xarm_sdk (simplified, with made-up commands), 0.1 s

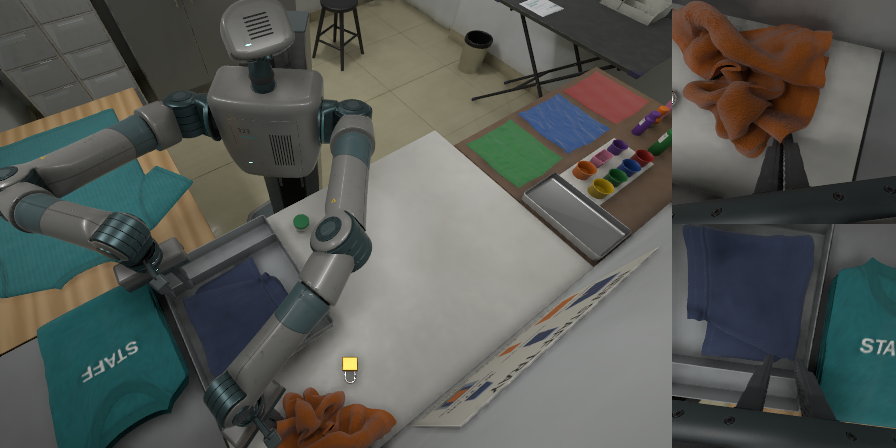R 550 -157 937, 0 0 -100, 61 -80 0, 34. L 810 105 814, 10 18 -98, 87 -50 0, 4. Base. Camera 812 236 1715, -52 -3 -85, -7 100 1
right.set_servo_cartesian([550.0, -156.7, 937.4, -179.8, -0.2, 37.3])
right.set_gripper_position(227)
left.set_servo_cartesian([809.7, 105.0, 814.3, -180.0, -12.1, 60.1])
left.set_gripper_position(25)
base.move(0.0, 0.0, 0.0)

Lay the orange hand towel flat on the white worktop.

right.set_servo_cartesian([550.2, -156.5, 937.4, -179.8, -0.2, 37.3])
left.set_servo_cartesian([805.4, 99.4, 833.0, -179.8, -12.0, 60.2])
left.set_gripper_position(15)
